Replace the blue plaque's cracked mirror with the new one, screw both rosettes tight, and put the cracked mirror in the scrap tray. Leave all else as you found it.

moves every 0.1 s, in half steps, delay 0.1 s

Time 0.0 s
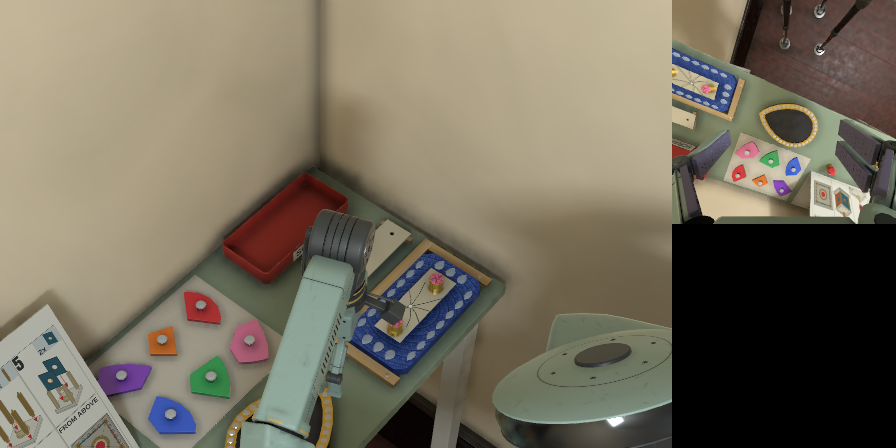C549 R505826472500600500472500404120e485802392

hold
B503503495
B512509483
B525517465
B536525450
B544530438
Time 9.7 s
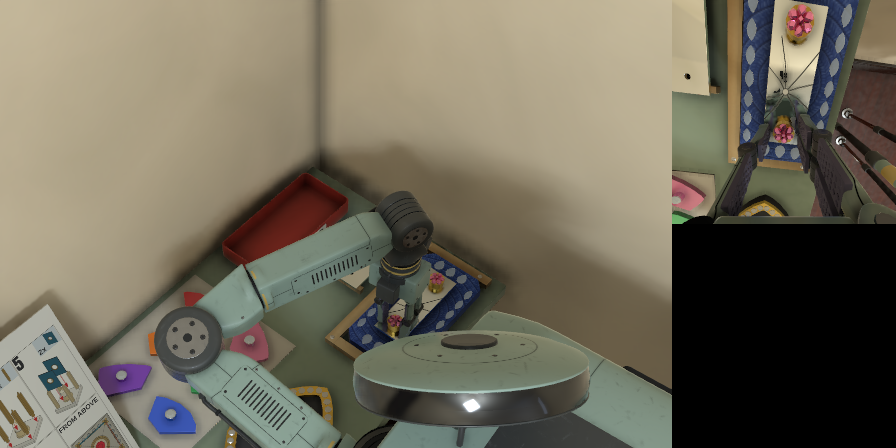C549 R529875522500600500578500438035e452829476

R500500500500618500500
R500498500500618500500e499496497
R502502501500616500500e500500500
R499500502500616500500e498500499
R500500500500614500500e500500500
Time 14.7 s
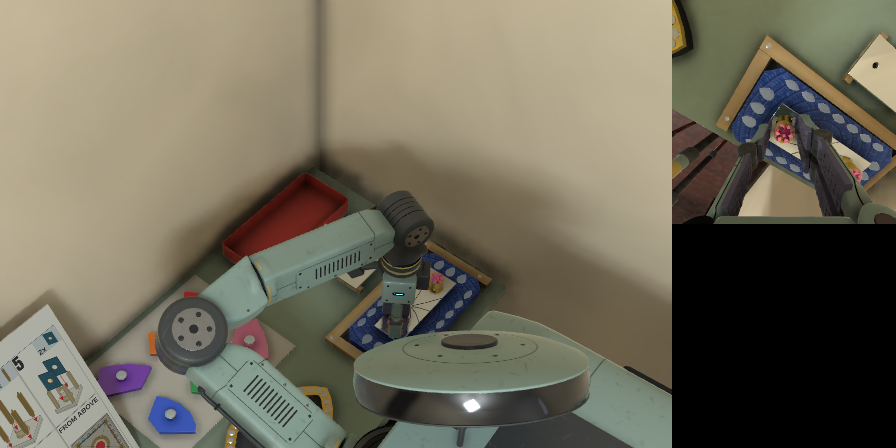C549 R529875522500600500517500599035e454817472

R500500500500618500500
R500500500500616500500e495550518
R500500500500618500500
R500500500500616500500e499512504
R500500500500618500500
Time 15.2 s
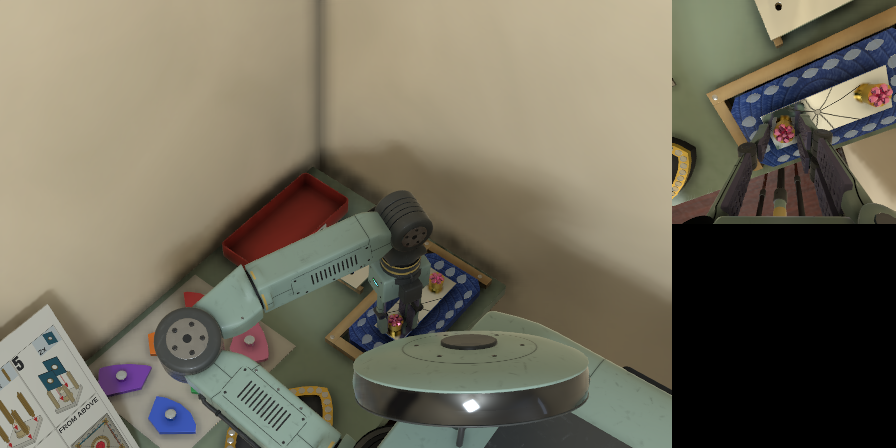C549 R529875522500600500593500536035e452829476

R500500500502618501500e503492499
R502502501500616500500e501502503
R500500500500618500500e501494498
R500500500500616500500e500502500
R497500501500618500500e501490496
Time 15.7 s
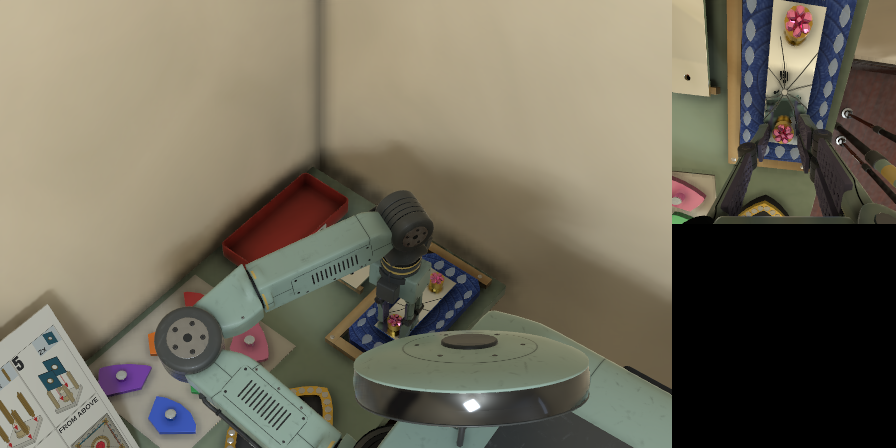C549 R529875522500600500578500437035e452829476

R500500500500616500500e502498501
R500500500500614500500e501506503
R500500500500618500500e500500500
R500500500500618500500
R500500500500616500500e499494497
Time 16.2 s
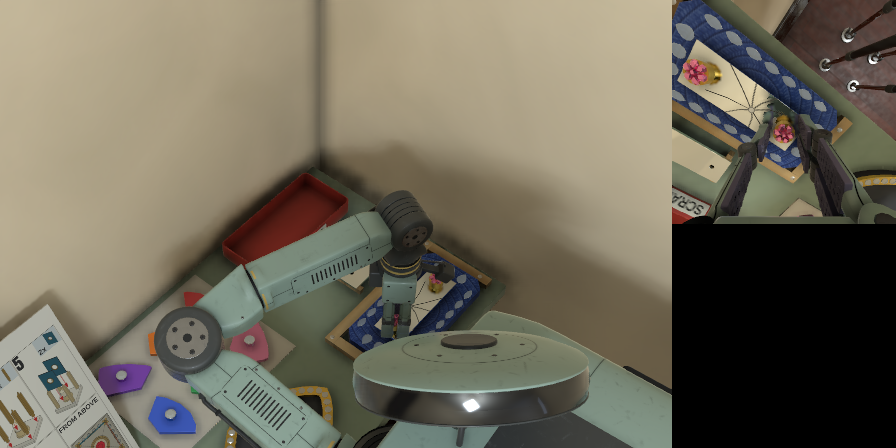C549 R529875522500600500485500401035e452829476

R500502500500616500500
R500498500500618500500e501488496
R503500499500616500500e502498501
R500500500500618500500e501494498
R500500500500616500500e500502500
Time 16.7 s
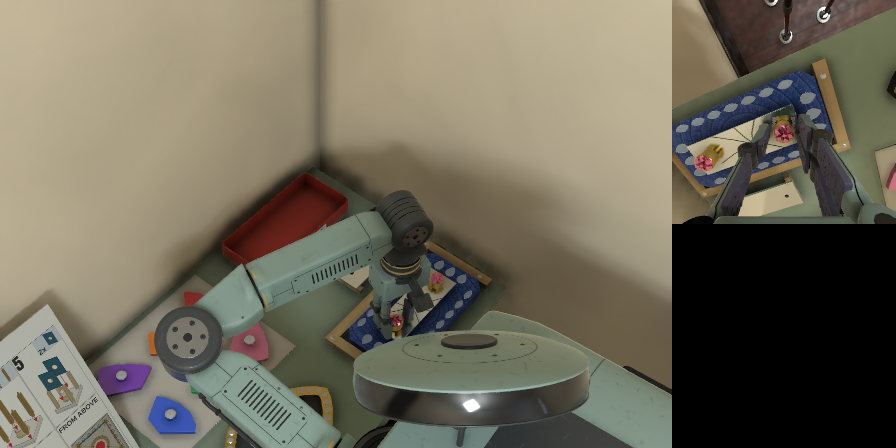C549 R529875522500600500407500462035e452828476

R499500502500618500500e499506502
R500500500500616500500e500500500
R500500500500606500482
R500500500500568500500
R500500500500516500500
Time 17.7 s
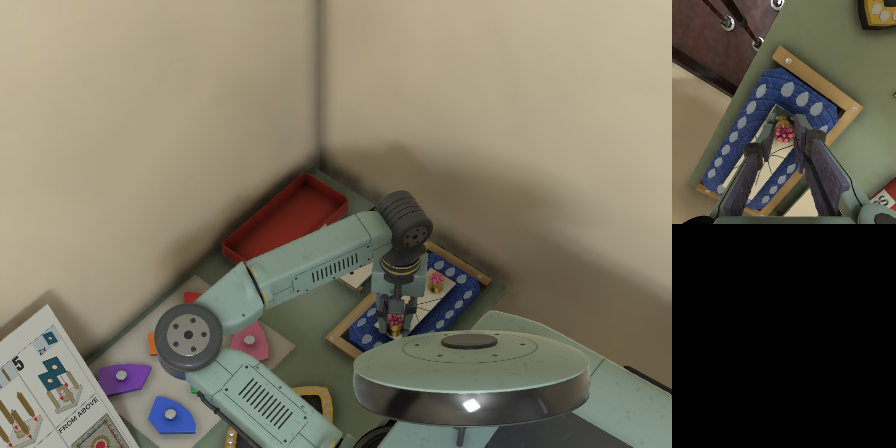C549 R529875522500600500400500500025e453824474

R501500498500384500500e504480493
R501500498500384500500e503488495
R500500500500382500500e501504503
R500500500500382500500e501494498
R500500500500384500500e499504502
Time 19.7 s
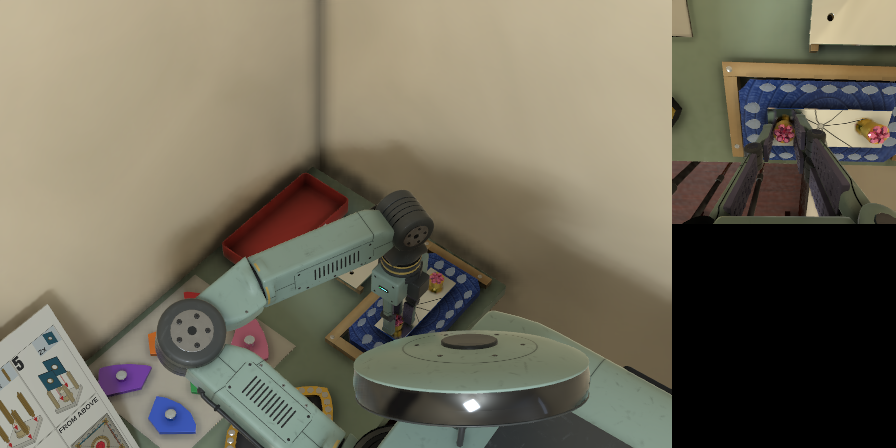C549 R529875522500600500553500585025e454819472

R500500500500390500500e507464486
R500500500500428500500
R500500500500472500500
hold
hold
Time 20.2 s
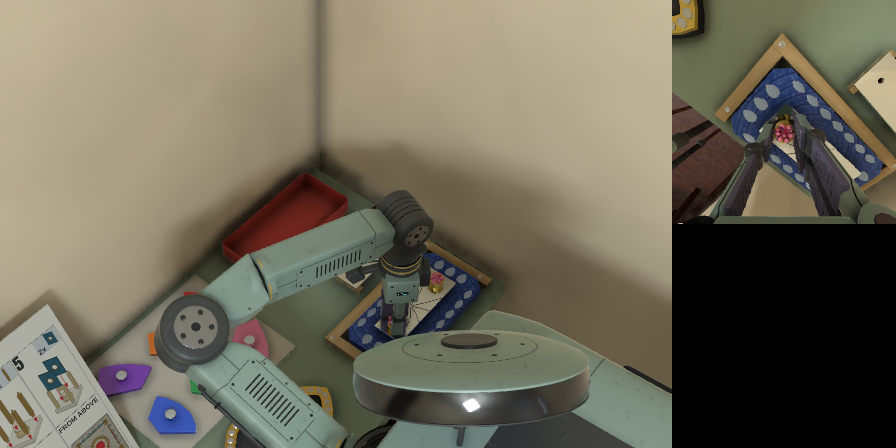C549 R529875522500600500493500600025e455814471

R500500500500504500510
R500500500500514500500
R500500500500552500500
R500500500500592500500
R500500500500612500500e490552519
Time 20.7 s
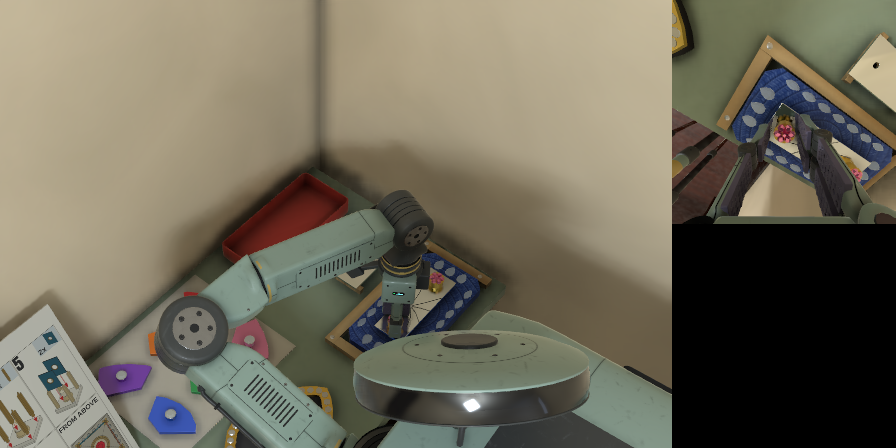C549 R529875522500600500517500599035e454815471

R500500500502616501500
R500500500502616501500
R500500500500616500500
R500500500500618500500e498518506
R499500502500616500500
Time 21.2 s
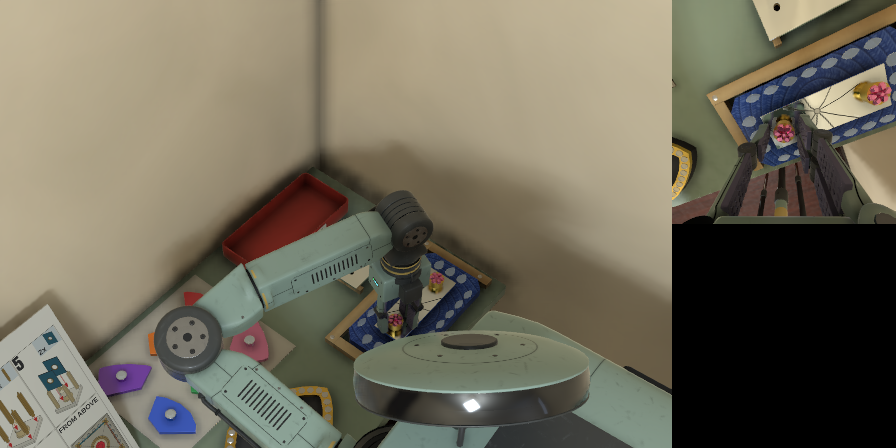C549 R529875522500600500594500535035e452827476

R500500500499614502500e501500503
R500500500500618500500e502500501
R500500500500616500500e500500500
R500500500500616500500e500500500
R502500501500618500500e501502503
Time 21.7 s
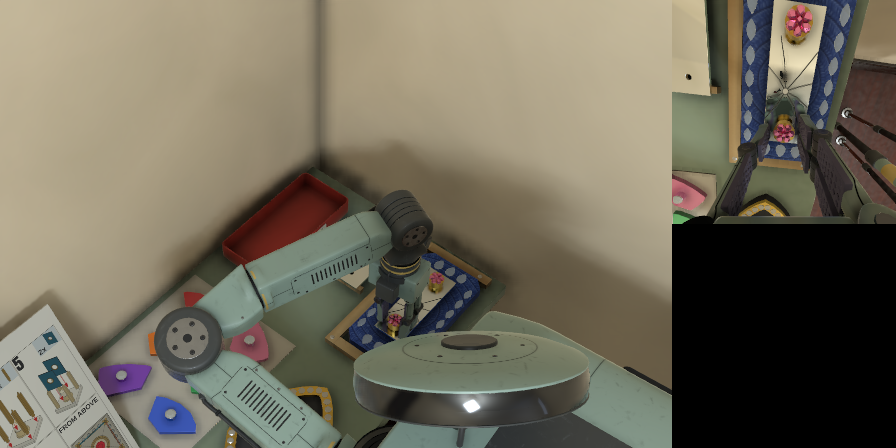C549 R529874522500600500578500438035e452829476

R500500500500618500500e499494497
R500500500500616500500
R500500500500616500500e499494497
R500502500500614500500
R498500499500614500500e499496497
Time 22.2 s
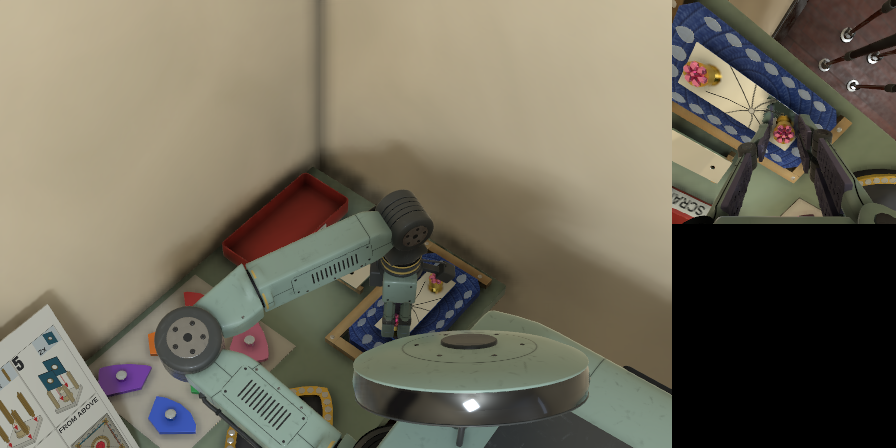C549 R529875522500600500485500401035e453829476

R500500500500616500500e500500500
R500498500500616500500e499494497
R502500501500616500500e500498500
R500500500500616500500e501506503
R500500500500616500500e500500500
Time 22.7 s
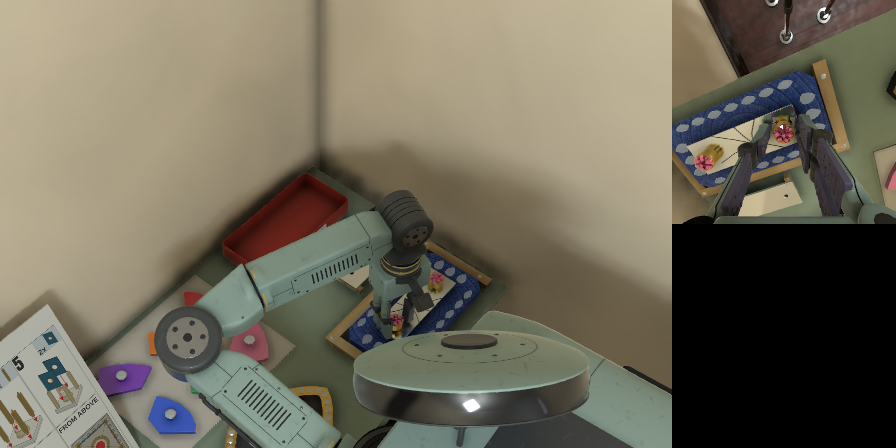C549 R529874522500600500407500462035e452828476

R500500500500618500500e501508503
R500500500500618500500e501494498
R500502500500610500482e500500500
R500500500500564500500
R500500500500514500500
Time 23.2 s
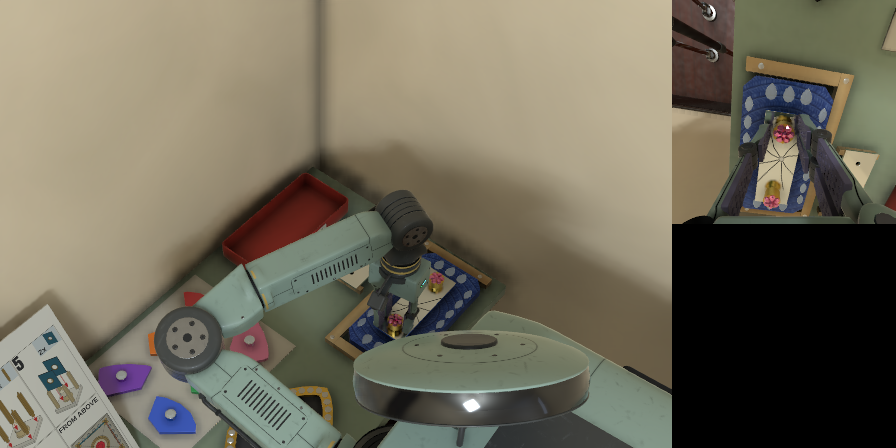C549 R529875522500600500418500557032e452829476

R500500500500454500500
R500500500500410500500
R500500500500388500500
R500500500500382500500
R500500500500382500500
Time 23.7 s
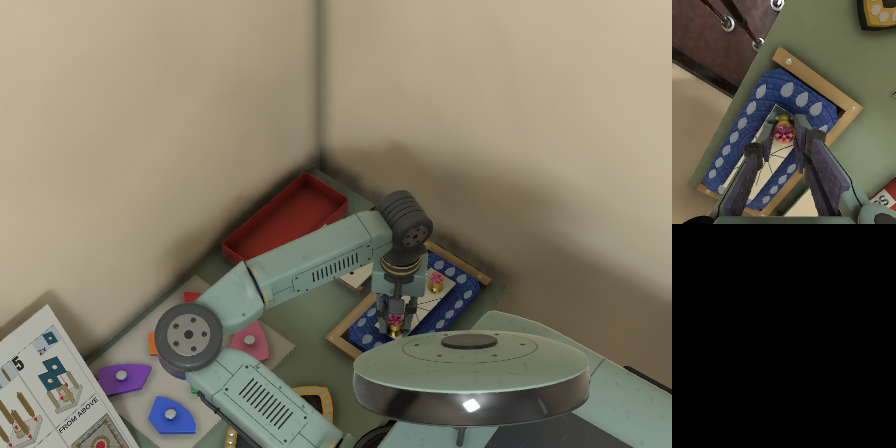C549 R529875522500600500400500501025e453824474

R500500500500382500500e506476492
R500500500500386500500e501492496
R500500500500386500500e499504502
R500500500500382500500e499508504
R500500500500380500500e499504502
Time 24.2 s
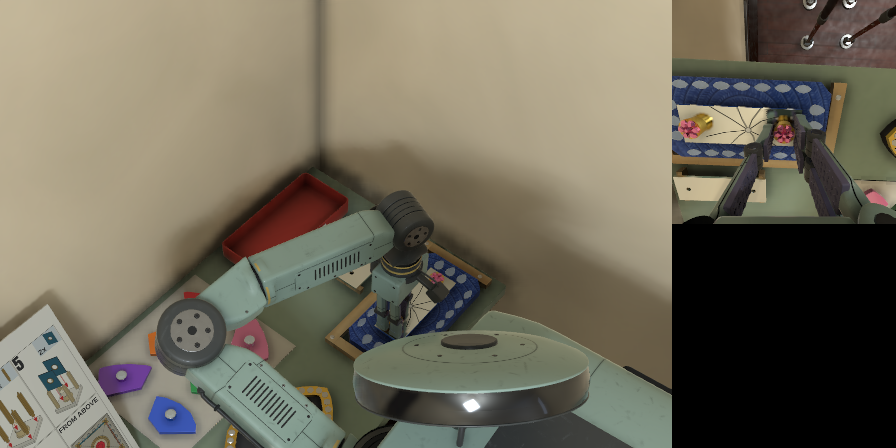C549 R529875522500600500448500414025e454818472

R500500500500382500500e499504502
R500500500500384500500e500500500
R500500500500384500500e499504502
R500500500500382500500e499496497
R500500500500382500500e498500499
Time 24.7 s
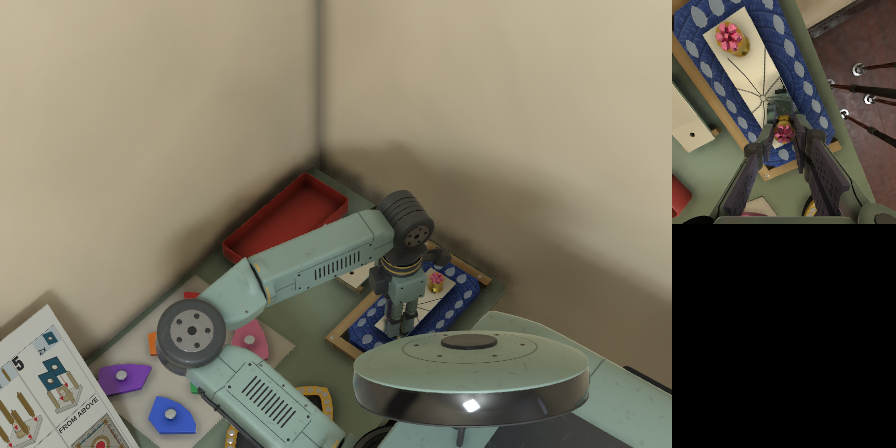C549 R529875522500600500548500413025e454819473

R500500500500384500500e499496497
R500500500500382500500e497500498
R500500500500382500500e499496497
R500500500500382500500e498500499
R500500500500382500500e499496497
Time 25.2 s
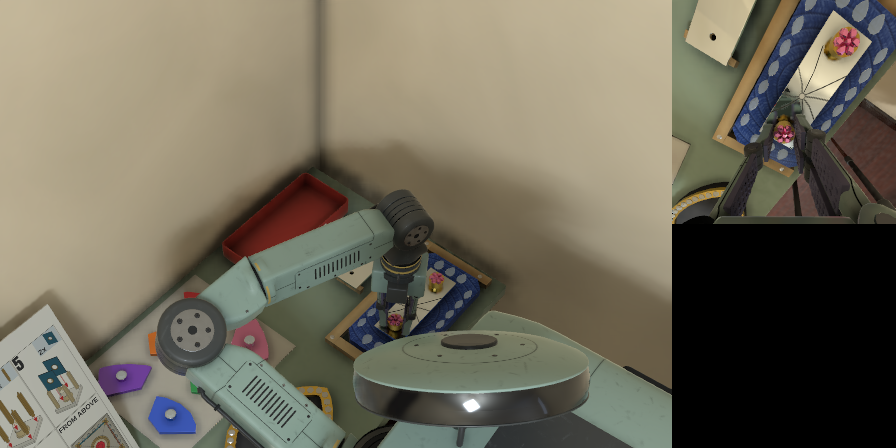C549 R529874522500600500600500498025e454818472

R500500500500384500500e498510503
R500500500500382500500e498500499
R500500500500382500500e499506502
R500500500502384501500e499496497
R500500500500384500500e503484492
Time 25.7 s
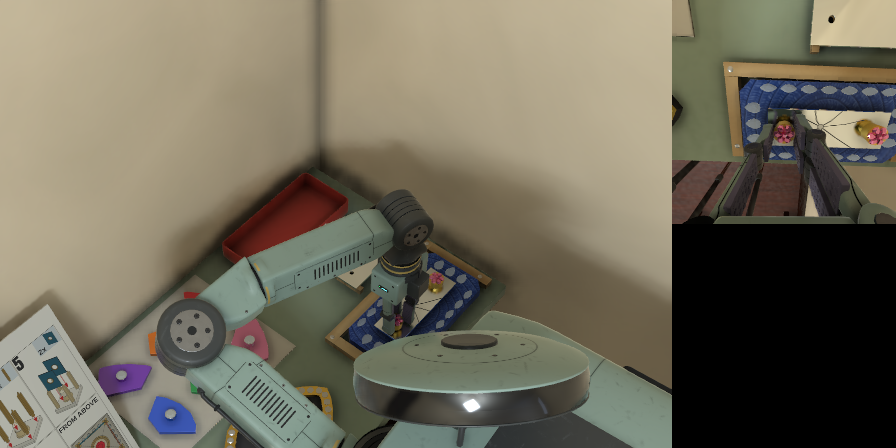C549 R529874522500600500552500585025e454819472

R500500500500392500500e502490497
R500500500500428500500
hold
hold
R500500500500500500500
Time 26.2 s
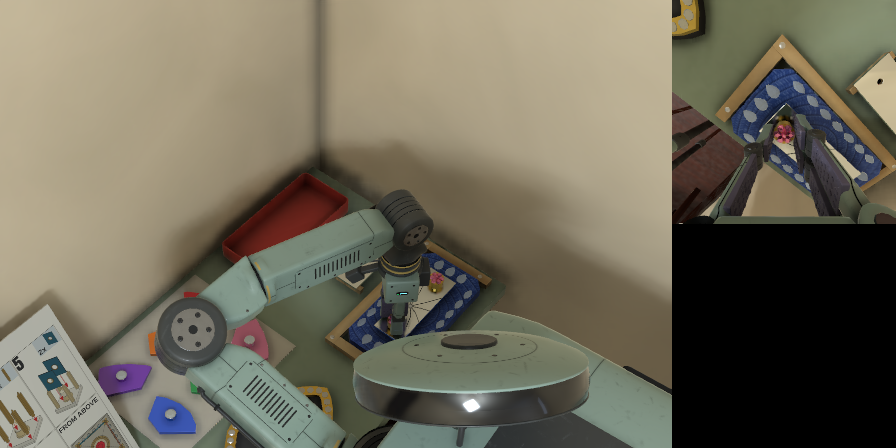C549 R529874522500600500493500600025e454817472

R500500500500500500510
R500500500500504500500
R500500500500514500500
R500500500500552500500e495528511
R500500500500592500500
R500500500500612500500
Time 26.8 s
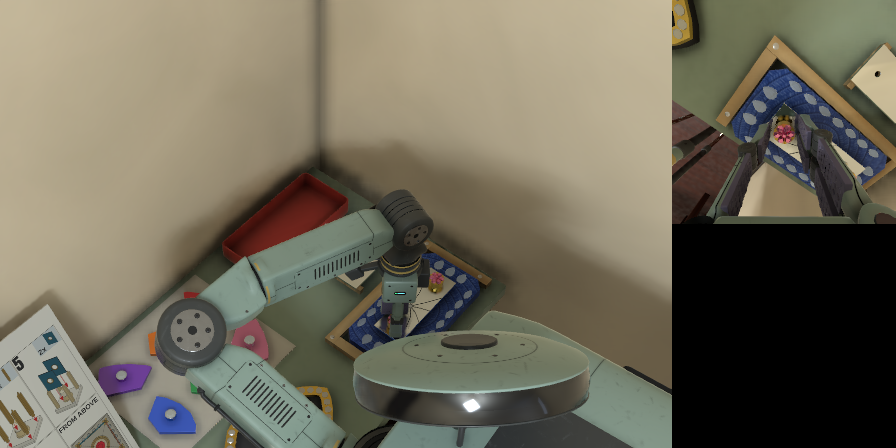C549 R529874522500600500508500600035e453819473

R502500501500616500500e496550521
R500500500500618500500e500542519
R500500500500618500500e499512504
R500500500502616501500e500500500
R500500500502616501500e501488496
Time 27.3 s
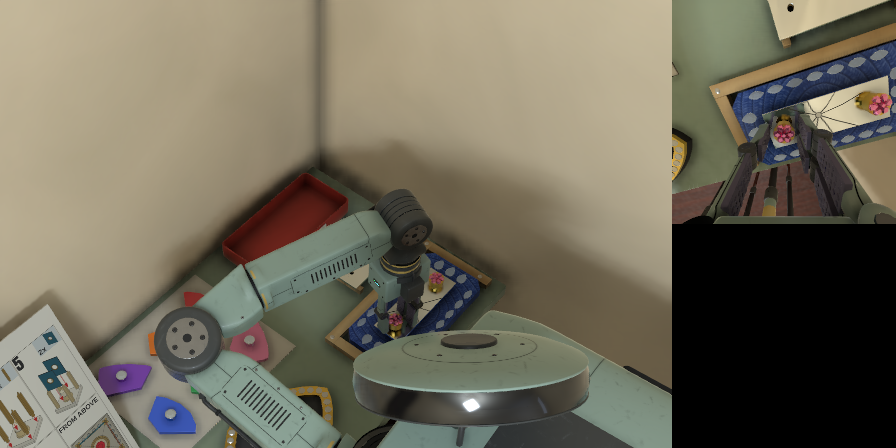C549 R529874522500600500589500545035e452829476

R500502500500618500500
R500500500500616500500e499496497
R502500501500618500500
R500498500500616500500e500500500
R500500500500614500500e500500500
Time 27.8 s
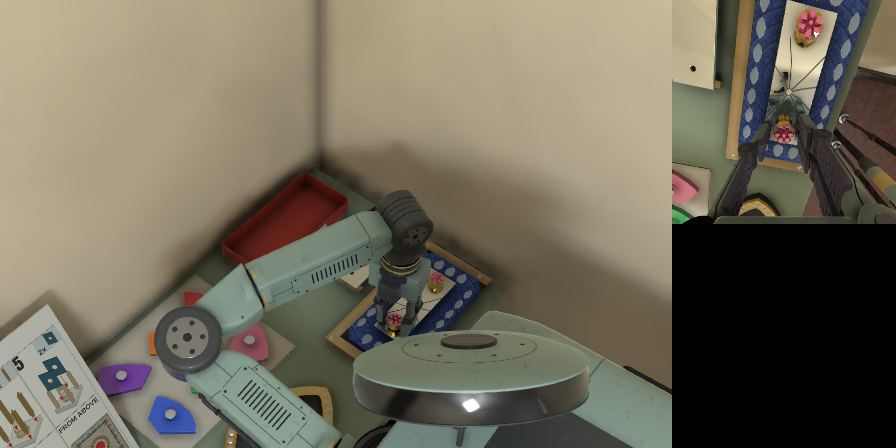C549 R529874522500600500584500445035e452829476

R498500499500616500500e501490496
R500500500500618500500e502500501
R500500500500616500500e501506503
R502500501500616500500e502498501
R500500500500618500500e500500500
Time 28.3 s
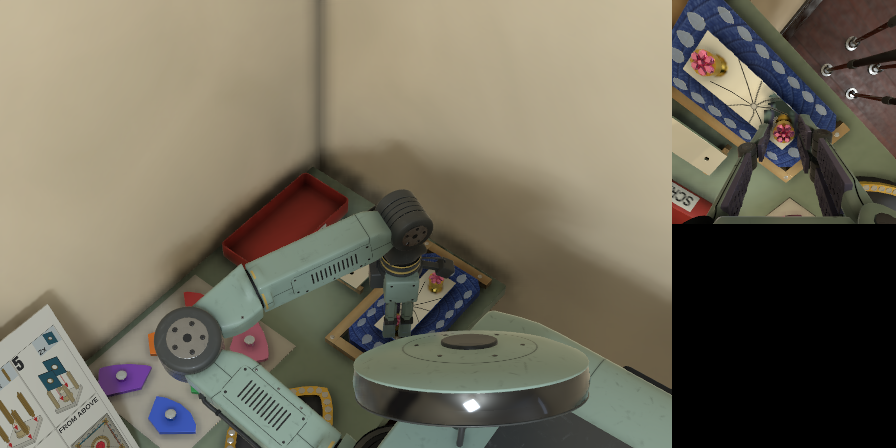C549 R529874522500600500496500400035e452829476

R500500500500616500500e501494498
R500502500500618500500
R500500500500616500500e501494498
R500500500500616500500
R500498500502614501500e501494498
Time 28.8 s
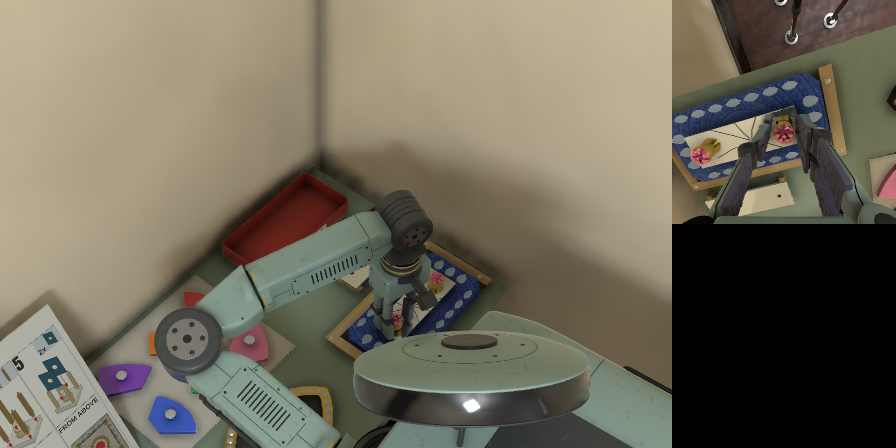C549 R529875522500600500411500454035e452829476

R500502500500616500500e500500500
R500500500500616500500
R500500500500610500482
R500500500500566500500
R500500500499514502500
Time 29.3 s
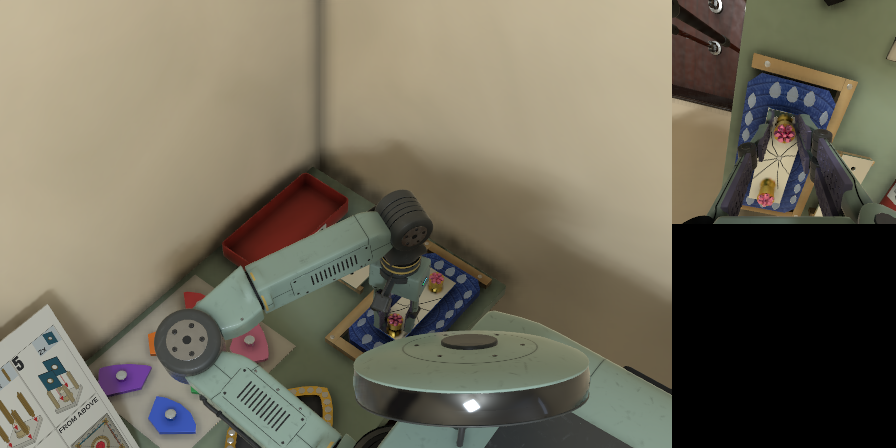C549 R529874522500600500414500551034e452832478

R500500500499454502500
R500500500500410500500
R500500500500386500500
R500500500500382500500
R500500500500382500500
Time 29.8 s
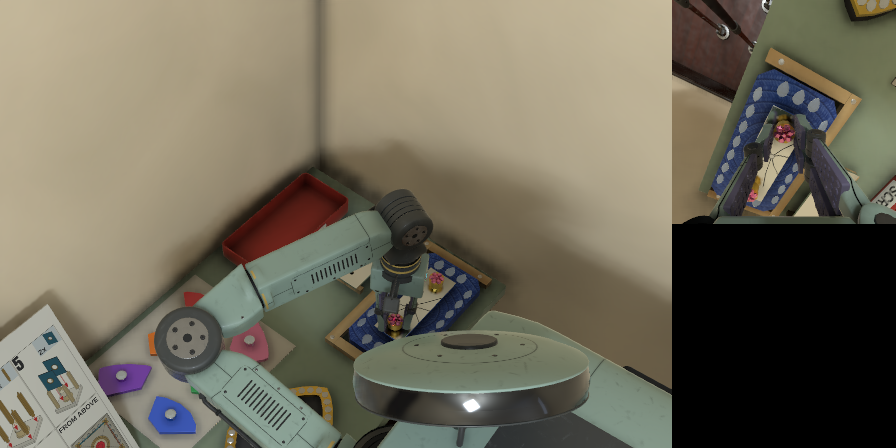C549 R529874522500600500401500512025e453828476

R500500500500382500500e507446478
R500500500500384500500e504466486
R500500500500386500500e503482492
R500500500500386500500e500500500
R500500500500382500500e500500500
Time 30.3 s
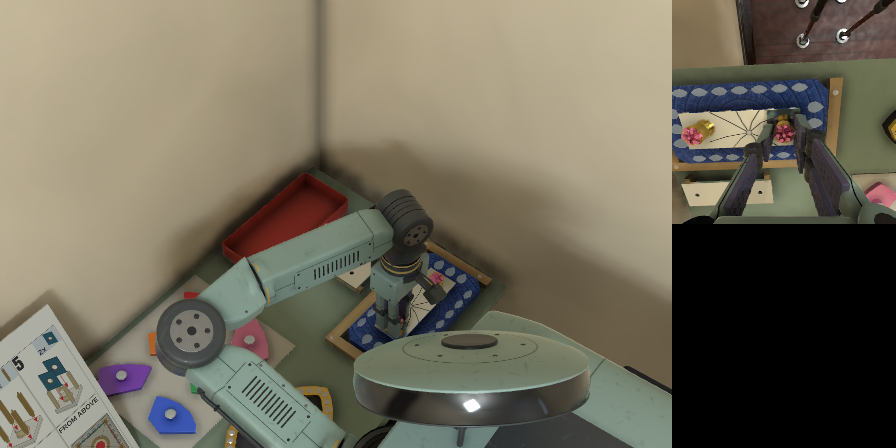C549 R529874522500600500440500420025e454818472

R500500500500382500500e499510504
R500500500500382500500e500500500
R500500500500382500500e499506502
R500500500500384500500e501494498
R500500500500384500500e499502502
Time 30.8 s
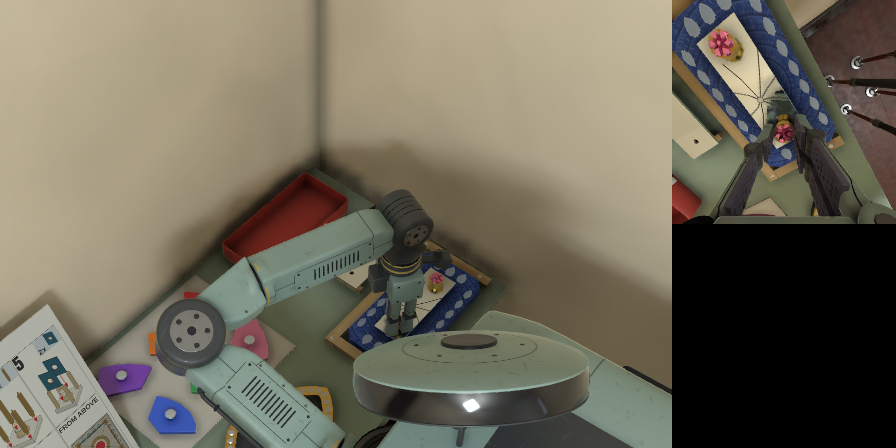C549 R529874522500600500540500408025e454819472

R500500500500384500500e501494498
R500500500500382500500e499504502
R500500500500384500500e502492497
R500500500500386500500e500502500
R500500500500384500500e500502500
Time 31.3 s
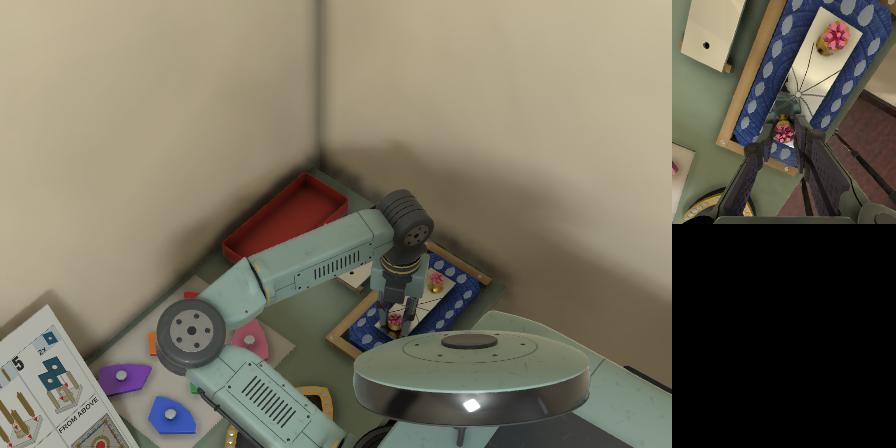C549 R529874522500600500599500487025e454818472

R500500500500382500500e498508503
R500500500500382500500e500498500
R501498498500384500500e499504502
R500496500500382500500e501494498
R500494500500384500500e502498501
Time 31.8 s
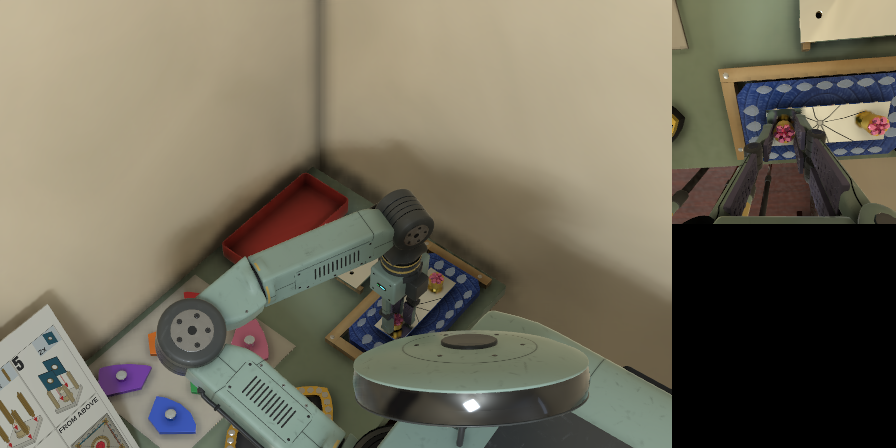C549 R529874522500600500561500579025e454819472

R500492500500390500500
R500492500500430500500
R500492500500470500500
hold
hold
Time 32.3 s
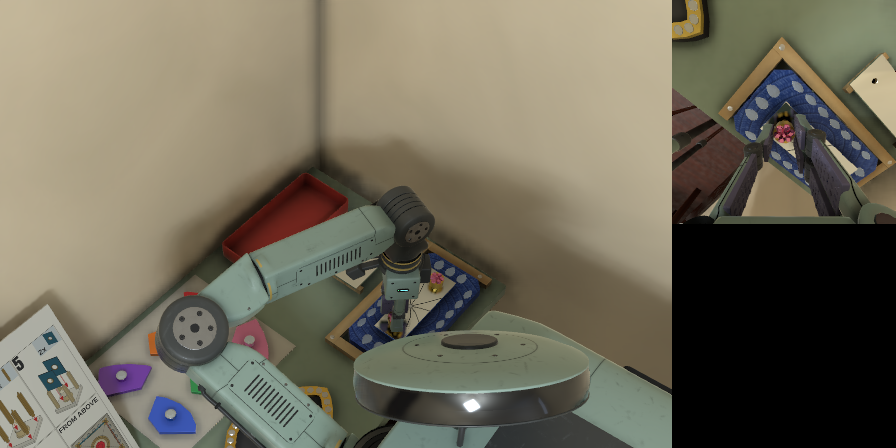C549 R529872522500600500493500600025e455815471

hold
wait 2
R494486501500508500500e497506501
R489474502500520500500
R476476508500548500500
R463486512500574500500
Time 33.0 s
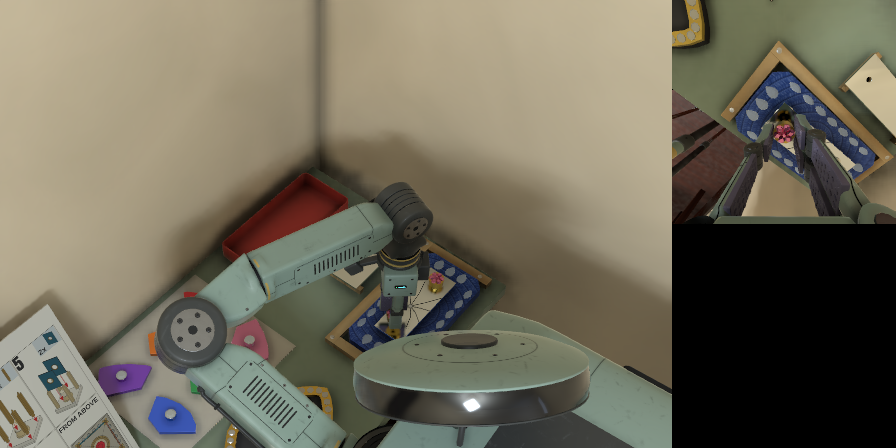C549 R528869522500600500499500600025e454816471

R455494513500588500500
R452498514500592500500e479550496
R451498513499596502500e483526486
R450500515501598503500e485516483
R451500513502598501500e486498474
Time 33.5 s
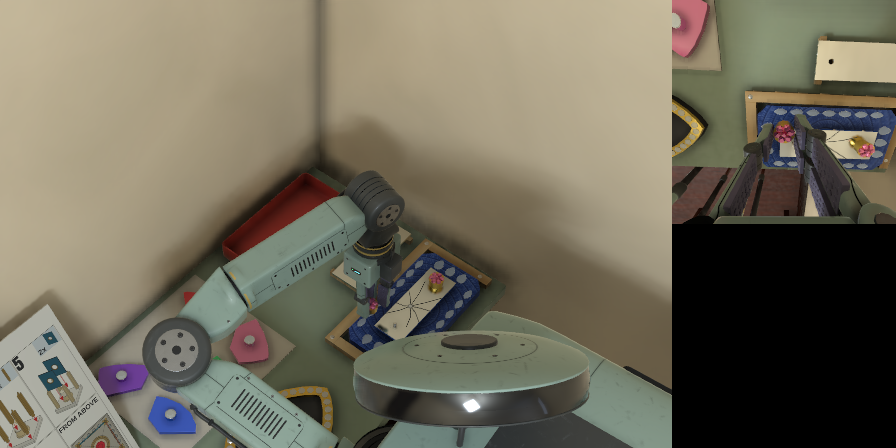C549 R517868525501600500567500574025e449825469

R452500514500596500500e487502477
R452500514500594500500e490492475
R452500514502596501500e490502479
R453502512502594501500e491496477
R453510512500594500500e490504482
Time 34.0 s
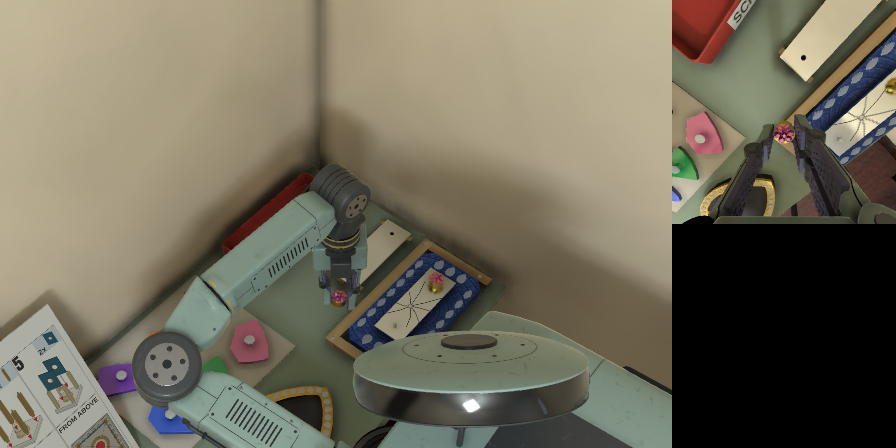C549 R504868529500600500600500497025e446825463

R456534512500588500500e489520488
R463556512500572500500e487518484
R477562506502544501500e492512487
R492554502
R500538500
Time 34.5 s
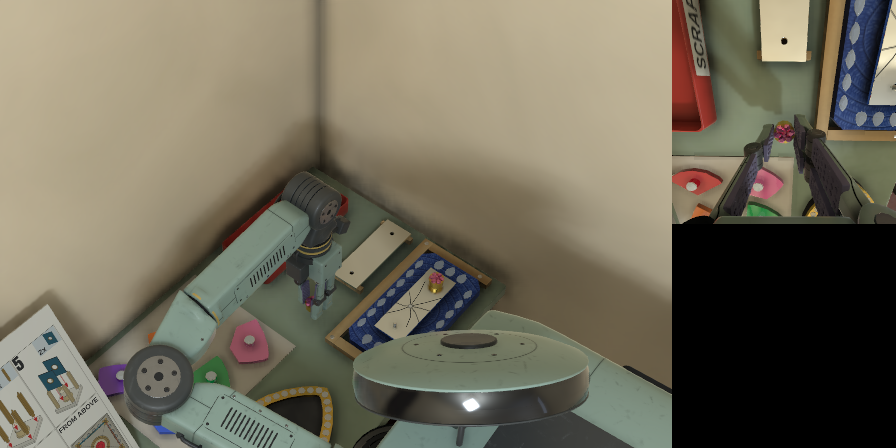C549 R494877532500600500577500436025e443828459

R500522500
R500510500
R500506500
hold
hold
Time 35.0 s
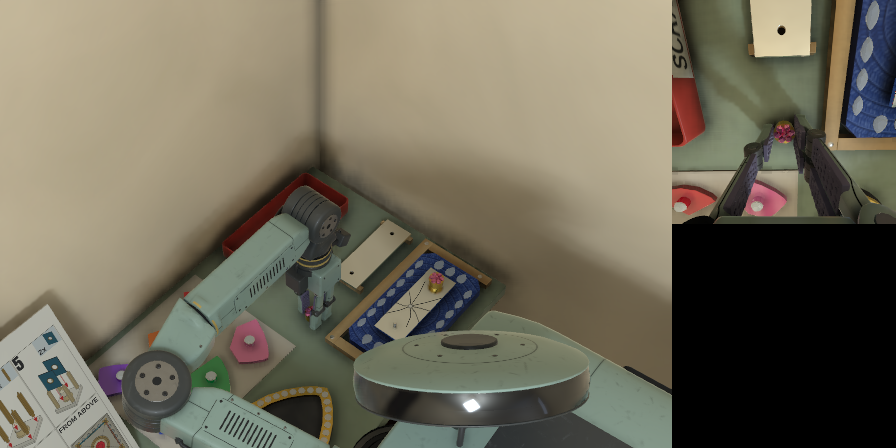C549 R494883532500600500576500435025e442831458

R500502500500500500511
hold
hold
hold
R500490500
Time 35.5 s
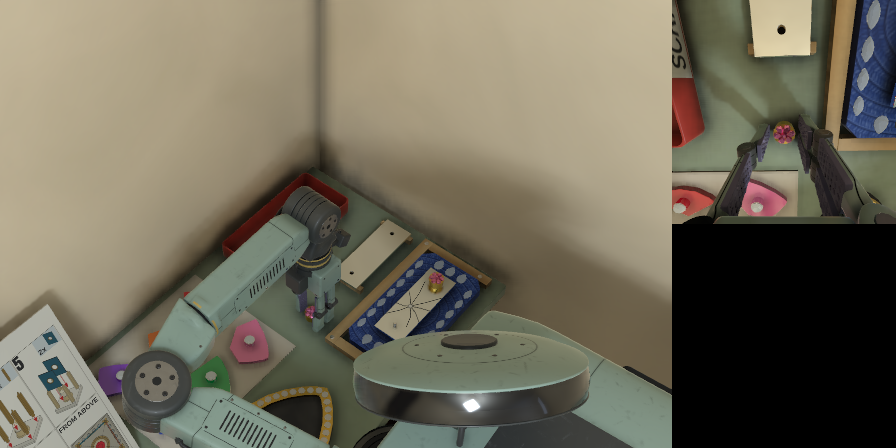C549 R494883532500600500576500435036e442831458

R500474500
R504446501500508500500
R512420503500520500500
R526416505500542500507
R542436509499570502500
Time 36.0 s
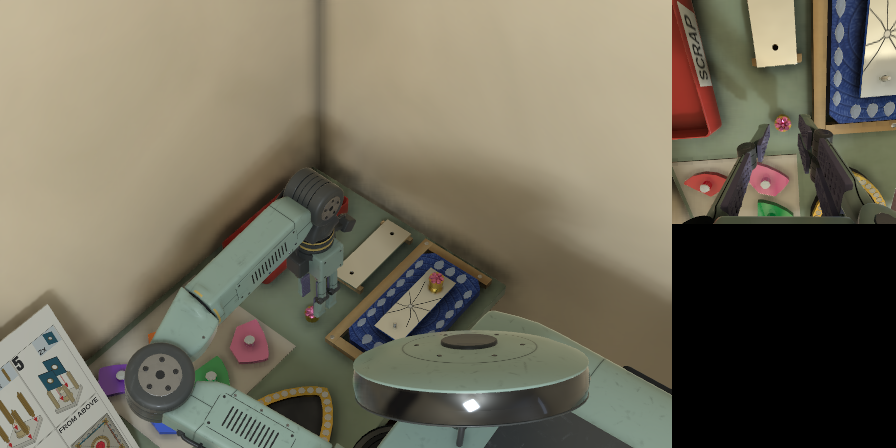C549 R496871532500600501569501428036e444826459

R554462512497592501500e527488546
R559486515500598500500e527484542
R559496515500598500500
R558500514500596500500
R558502514500600500500e526500541
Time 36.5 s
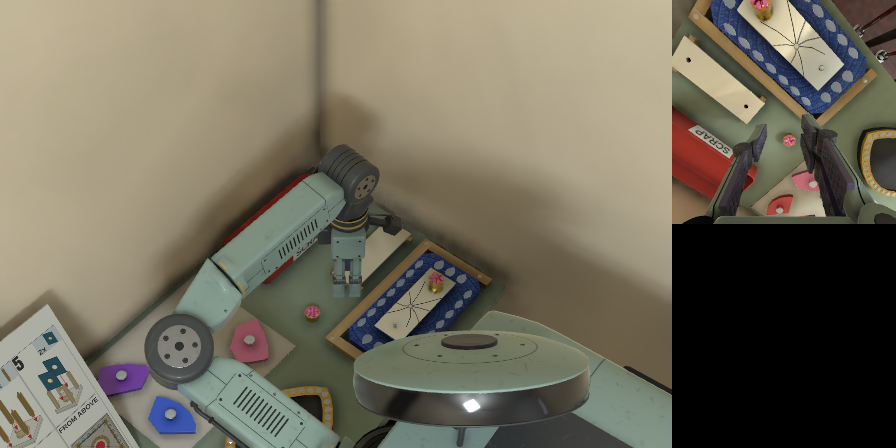C549 R510863535500600500496500400043e450822469

R558502514500600500500e530492539
R558498514500600500500e532498543
R558500514500596500500e530518549
R558502514500598500500e532498538
R558500514500598500500e536490536
